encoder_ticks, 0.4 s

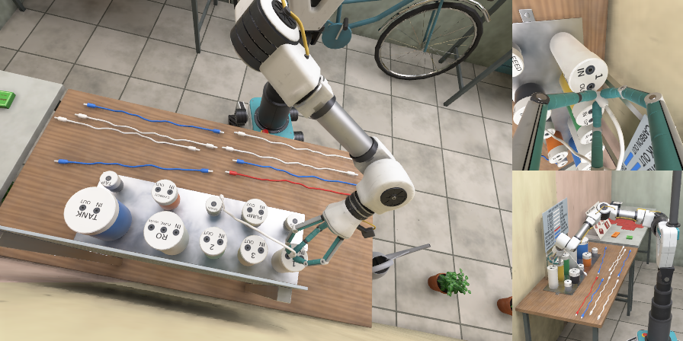R joints 104 10 -125 75 79 -82 119, 765 -163 206, 31 -51 -80, 50 -63 60, 8, tips 0 -8 198, 10 5 198, -11 5 198. Torso joints 368. Base. Camera 808 -358 909, -36 17 -92, 13 98 13
3228,2162,627,2897,2941,1119,3402,8,0,-8,198,10,5,198,-11,5,198,368,0,0,2048

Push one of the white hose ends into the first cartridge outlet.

3218,2156,622,2890,2934,1119,3404,5,0,-6,196,-10,0,190,11,2,190,368,0,0,2048
